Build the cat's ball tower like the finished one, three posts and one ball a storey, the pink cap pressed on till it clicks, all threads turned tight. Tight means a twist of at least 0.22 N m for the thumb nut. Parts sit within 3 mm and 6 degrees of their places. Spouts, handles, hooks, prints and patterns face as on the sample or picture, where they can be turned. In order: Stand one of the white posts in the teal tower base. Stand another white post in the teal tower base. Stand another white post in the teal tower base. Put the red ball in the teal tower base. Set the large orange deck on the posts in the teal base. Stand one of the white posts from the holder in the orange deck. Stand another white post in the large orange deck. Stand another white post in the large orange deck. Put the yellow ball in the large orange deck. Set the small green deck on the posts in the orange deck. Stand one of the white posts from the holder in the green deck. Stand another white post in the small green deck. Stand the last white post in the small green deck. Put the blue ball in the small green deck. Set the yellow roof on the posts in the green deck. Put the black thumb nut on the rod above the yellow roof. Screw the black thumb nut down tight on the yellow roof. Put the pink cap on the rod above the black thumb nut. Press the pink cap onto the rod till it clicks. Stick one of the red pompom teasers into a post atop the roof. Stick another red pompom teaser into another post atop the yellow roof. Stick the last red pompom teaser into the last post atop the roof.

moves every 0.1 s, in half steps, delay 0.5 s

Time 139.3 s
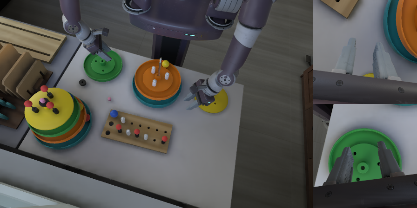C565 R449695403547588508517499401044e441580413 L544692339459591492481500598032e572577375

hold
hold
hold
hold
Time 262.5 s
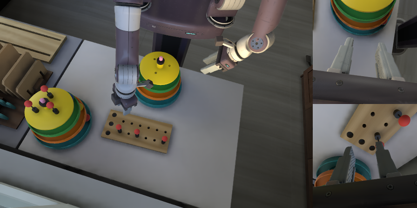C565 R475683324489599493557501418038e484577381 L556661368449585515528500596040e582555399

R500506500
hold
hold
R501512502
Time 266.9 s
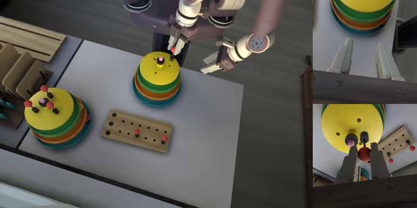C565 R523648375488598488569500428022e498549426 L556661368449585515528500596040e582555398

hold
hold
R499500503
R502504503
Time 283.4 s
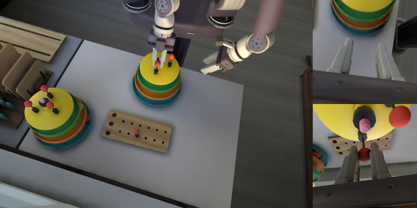C565 R509660366495594465599500485022e493552426 L556661368449585515528500596040e582555399

R498518501
R497520499
hold
R496520501
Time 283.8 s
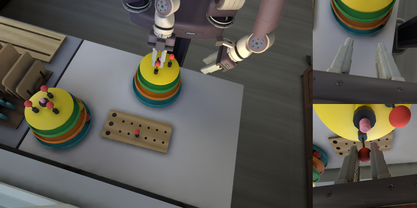C565 R509660366495594466599500485022e493552425 L556661368449585515528500596040e582555399

hold
hold
hold
R497502499505488497500
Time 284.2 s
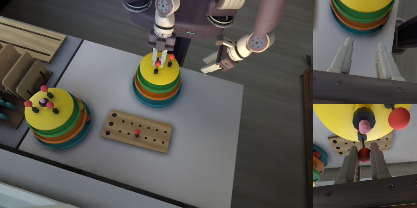C565 R509661366495594465599500485022e494553425 L556661368449585515528500596040e582555398

R499490498510476493500
R499486498512468492500
R499488503509466492500
R499494503504476495500
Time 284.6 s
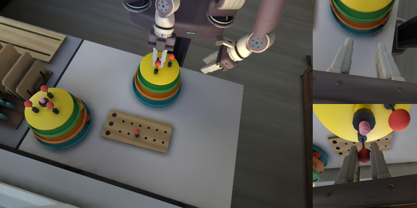C565 R509661366495593465599500485022e494553425 L556661368449585515528500596040e582555398

R499496503
hold
hold
hold
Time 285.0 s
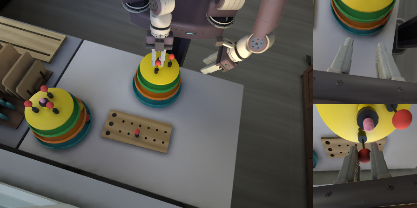C565 R509659366504596471600496502022e492550424 L556661368449585515528500596040e582555399

R497502502503500498500
R495506503506500498500
R497506502506500498500
R498506501502500499500
R499506503
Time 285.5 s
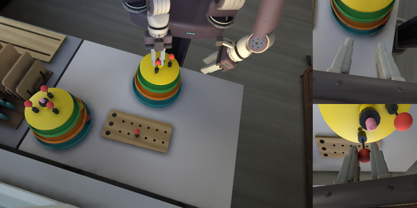C565 R509659366508596472599495509022e491549423 L556661368449585515528500596040e582555399

R499508503
R499508503
R499508503
R499508503
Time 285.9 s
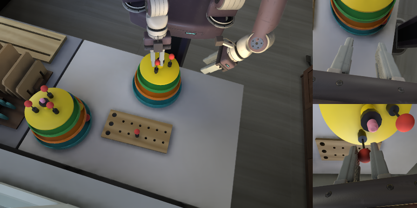C565 R508660367509597475599493509022e491549422 L556661368449585515528500596040e582555399

R499510503
hold
hold
hold
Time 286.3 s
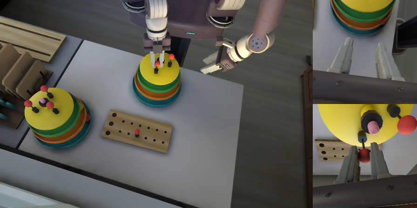C565 R508661367509596475599493509022e492550420 L556661368449585515528500596040e582555399

R498498501500500500500
hold
hold
hold
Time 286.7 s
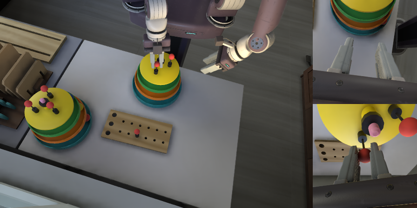C565 R508663367509596475599493509022e492550419 L556661368449585515528500596040e582555399

R498498501500500500512
hold
hold
R501500502
R501494502499500503500
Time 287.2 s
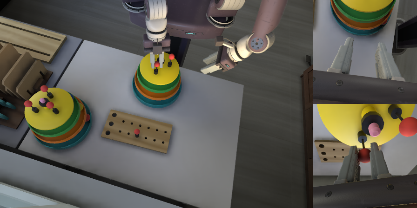C565 R508663367509596475599493509022e492550419 L556661368449585515528500596040e582555399

R497482502498500508500
R496464501496500512500
R496446498
R496442491499500503504
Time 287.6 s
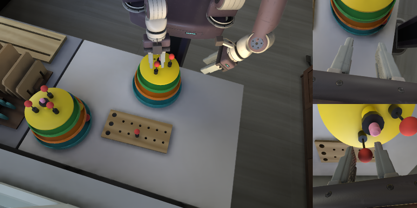C565 R508663367509596475599493509034e492550419 L556661368449585515528500596040e582555399

R491464477501502502500
R485494457503502501500
R481524433503504501500
R477542418503506501500
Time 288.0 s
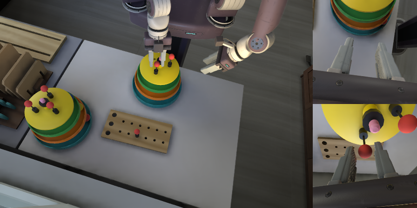C565 R508659366504597474600498509034e492549423 L556661368449585515528500596040e582555399

R474556413503506501500
R473562412503504501500
R471564413503504501500
R472564414503506501500
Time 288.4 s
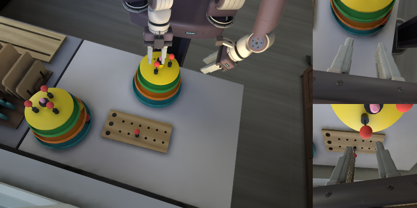C565 R506652362503597475600500508038e491548424 L556661368449585515528500596040e582555399

R474564413
R474564413500504500500
R474564413502506499500
R474566416502506499500
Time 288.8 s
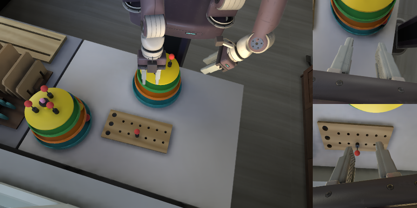C565 R501662344501598478600500505038e492556404 L556661368449585515528500596040e582555399

R478570425500504500500
R483566444
R491552470498502501500
R496534491
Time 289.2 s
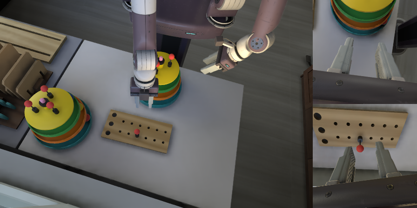C565 R495676325501598481600500501038e490571386 L556661368449585515528500596040e582555399

hold
R499504503
hold
hold
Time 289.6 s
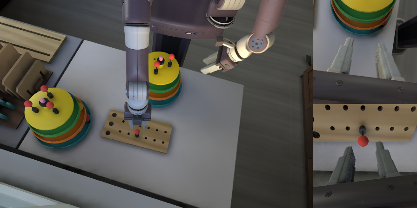C565 R491690310501599483600499498038e488588373 L556661368449585515528500596040e582555399

R498512501
R498526501
R497534502
R498530501
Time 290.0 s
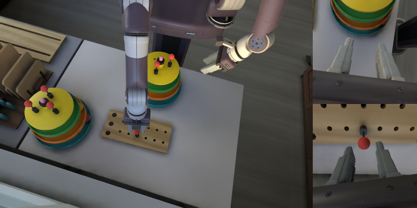C565 R490694309500598483600500498038e488592371 L556661368449585515528500596040e582555399

R499518503
R499508503
hold
hold
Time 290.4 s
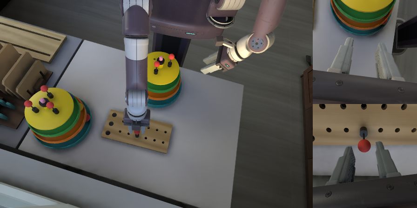C565 R490697308500598482600500498038e488595371 L556661368449585515528500596040e582555399

R499498503500500500475
hold
hold
hold
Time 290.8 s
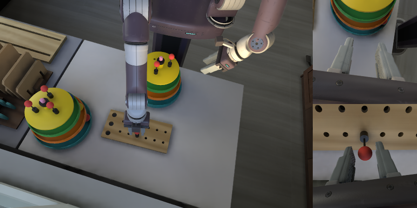C565 R490702308500598482600500498038e488598370 L556661368449585515528500596040e582555399

R501496502
R500484500
R499468503
R497448514
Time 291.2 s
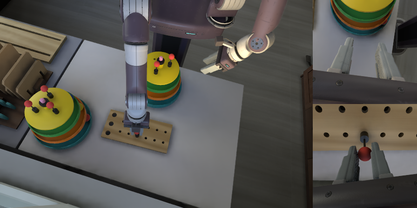C565 R490702308500598483600500498022e488598370 L556661368449585515528500596040e582555399

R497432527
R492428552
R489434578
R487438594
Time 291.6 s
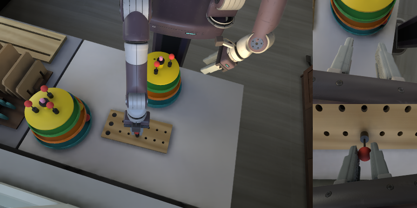C565 R490700308500598482600500498022e488597370 L556661368449585515528500596040e582555399

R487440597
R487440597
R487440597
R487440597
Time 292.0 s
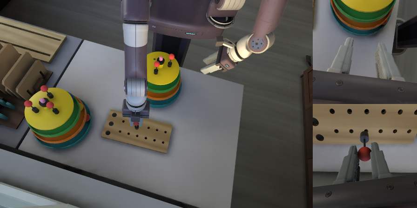C565 R489687316500598482600500498023e488585375 L556661368449585515528500596040e582555399

R490440597
R497440597
R508442596
R523446596
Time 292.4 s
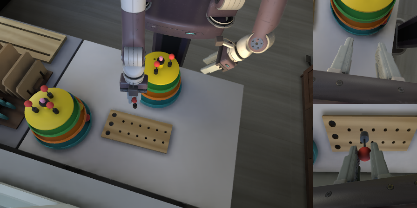C565 R486675335500598481600500498022e486568390 L556661368449585515528500596040e582555399

R536448594
R549452588
R560458583
R567470573
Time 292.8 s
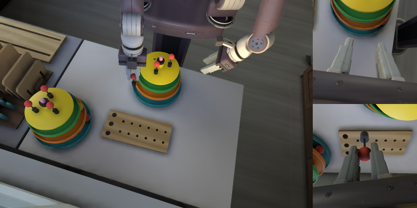C565 R485663355500598481600500498022e485555408 L556661368449585515528500596040e582555399

R567484561
R551512542
R531538524
R515546511
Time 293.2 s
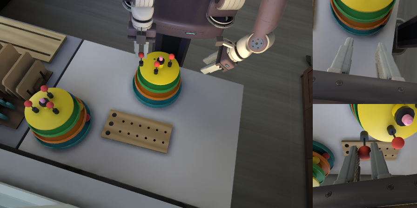C565 R493652373499598481600500497022e486547430 L556661368449585515528500596040e582555398

R505536504
R499518503
R499506503
hold
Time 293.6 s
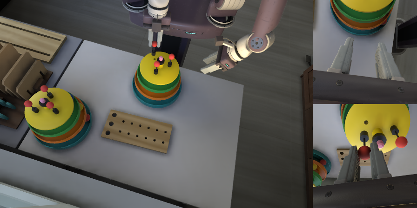C565 R505652384500598482600500498022e486546440 L556661368449585515528500596040e582555398

hold
R500498500
hold
R500498500
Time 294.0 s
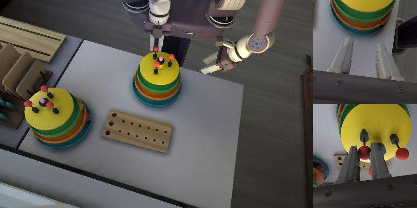C565 R507658384500598483600499498022e489547434 L556661368449585515528500596040e582555399

R500498500
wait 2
R498500501
R498502501501500502500
R498504501
R498506501
R499508503
R499510503
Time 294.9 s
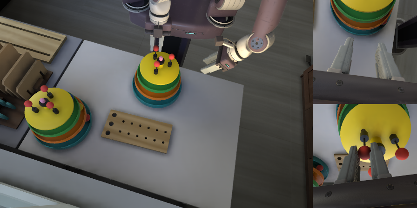C565 R507658384500598483600499498022e489547434 L556661368449585515528500596040e582555399

R499512503502500499500
R499514503
R498500501500500500500
hold
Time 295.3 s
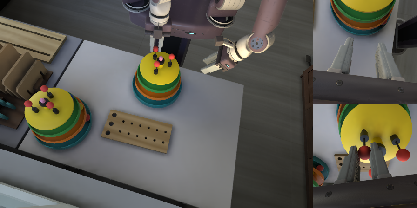C565 R507659384500599483600500498022e490547433 L556661368449585515528500596040e582555399

hold
hold
hold
hold
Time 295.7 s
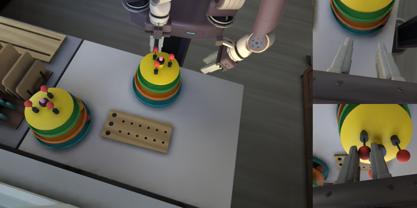C565 R507659384500599483600500498022e490547432 L556661368449585515528500596040e582555398

R499498503502500499500
R501496504
R502496506
R501500504
R499504503
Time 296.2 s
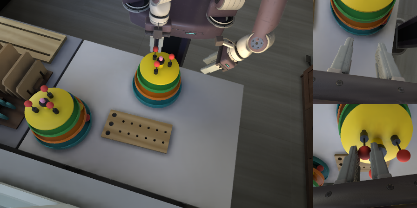C565 R507659384500598483600500497022e490547433 L556661368449585515528500596040e582555399

R500506500
R500508500
R499508503
R499508503
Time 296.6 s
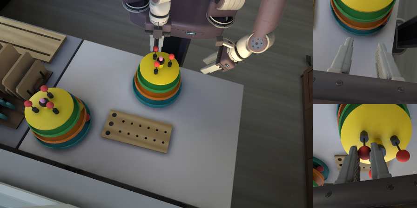C565 R507659385500599483600500498022e489547433 L556661368449585515528500596040e582555399

R498510501
hold
hold
hold
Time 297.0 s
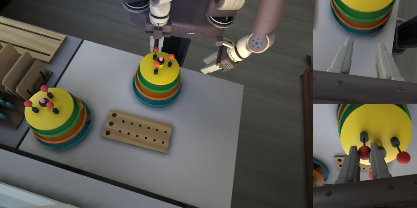C565 R507660385500599483600500497022e490547432 L556661368449585515528500596040e582555399

R500500500
hold
hold
hold
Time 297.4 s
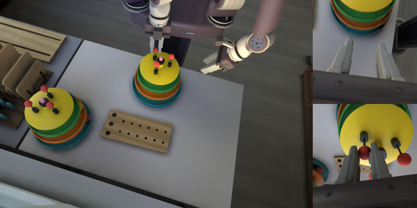C565 R507661385500599483600499497022e490548431 L556661368449585515528500596040e582555399

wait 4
R498498501500500500511
hold
hold
R501500502
R501496502
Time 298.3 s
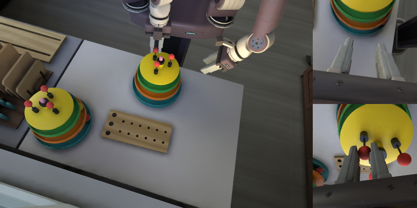C565 R507661385500599483600500497022e490548431 L556661368449585515528500596040e582555399

R499486503
R497470502
R491446504
R478430508502500499527
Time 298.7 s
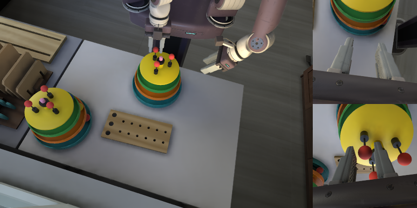C565 R507661385500599484600500497033e490548431 L556661368449585515528500596040e582555399

R452430519
R428442526
R412456531
R406466533
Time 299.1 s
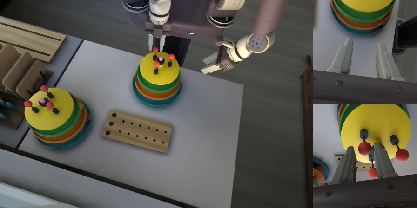C565 R506657385500599484600500497033e489547434 L556661368449585515528500596040e582555399

R428480523
R465494509
hold
hold
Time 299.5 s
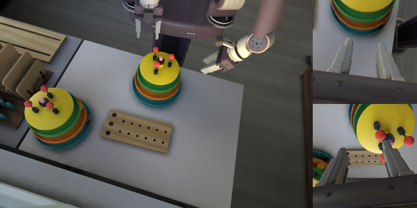C565 R495643389501599484600498498060e483545450 L556661368449585515528500596040e582555398

hold
hold
hold
hold
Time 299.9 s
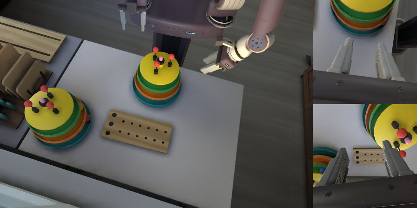C565 R484640393501599484600499498060e485546460 L556661368449585515528500596040e582555399

hold
hold
hold
hold
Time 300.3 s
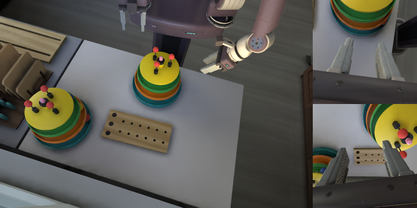C565 R483640393500599484600500497060e485546460 L556661368449585515528500596040e582555399

hold
hold
hold
hold
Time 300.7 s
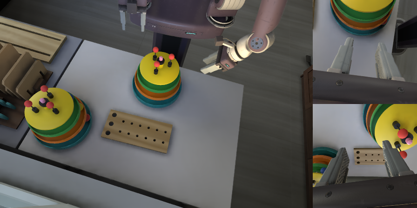C565 R483640393500599484600500497060e485546460 L556661368449585515528500596040e582555399

hold
hold
hold
hold
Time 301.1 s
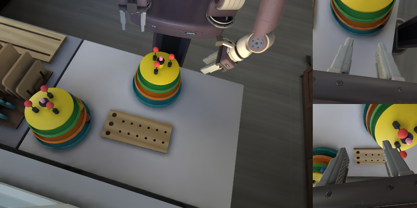C565 R483640393500599484600500497060e485546460 L556661368449585515528500596040e582555399

done
